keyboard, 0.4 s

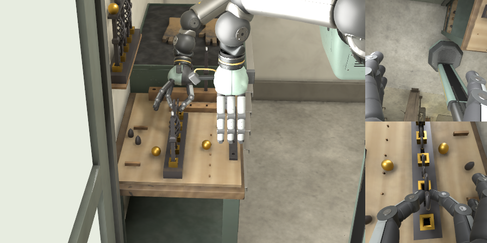R -23 1058 1816, -9 75 -65, -100 -6 7, 0, tips 0 -8 144, 23 78 145, 0 9 146, -23 78 145. L 106 757 1238, 0 100 0, 3 0 100, 126, tips 0 76 145, 23 -74 147, 0 -74 147, -23 -74 147. Base. Camera 2025, 0 52 85, 100 1 0

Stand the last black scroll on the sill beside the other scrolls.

R> f17 s1
